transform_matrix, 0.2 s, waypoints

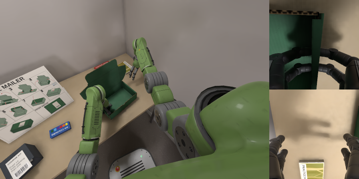R 657 -315 87, 0 0 -100, -30 95 0, 126, tips 18 -72 147, 18 72 147, -18 72 147, -18 -72 147. L 480 38 26, 13 5 -99, -36 93 0, 6, tips 18 12 129, 18 -10 129, -18 -10 129, -18 11 130. Base. Camera 101 -31 715, 54 -24 -81, -41 -91 0
right matrix: -0.952 -0.305 0.003 0.657 -0.305 0.952 0.003 -0.315 -0.004 0.001 -1.000 0.087; gripper: 0.126; thumb: 0.018 -0.072 0.147; index: 0.018 0.072 0.147; middle: -0.018 0.072 0.147; ring: -0.018 -0.072 0.147
left matrix: -0.924 -0.360 0.132 0.480 -0.356 0.933 0.050 0.038 -0.141 -0.001 -0.990 0.026; gripper: 0.006; thumb: 0.018 0.012 0.129; index: 0.018 -0.010 0.129; middle: -0.018 -0.010 0.129; ring: -0.018 0.011 0.130
base: 0.000 0.000 0.000

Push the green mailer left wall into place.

right matrix: -0.952 -0.305 0.003 0.657 -0.305 0.952 0.002 -0.315 -0.004 0.001 -1.000 0.087; ring: -0.018 -0.071 0.147
left matrix: -0.924 -0.359 0.131 0.480 -0.356 0.933 0.050 0.038 -0.140 -0.001 -0.990 0.026; gripper: 0.000; thumb: 0.018 0.003 0.124; index: 0.018 0.005 0.119; middle: -0.018 0.006 0.119; ring: -0.018 -0.006 0.118
